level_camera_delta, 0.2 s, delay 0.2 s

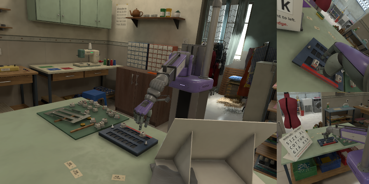R 60 440 912, 0 100 0, -65 0 -76, 14, tips 15 25 122, 15 71 123, 6 36 86, -9 31 78, -18 32 71. Base. Camera 518, 2 27 96, 100 -8 0

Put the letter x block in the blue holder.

R456472565500541500501t500500500i500500500m500500500r500500500l501500500 B500500500
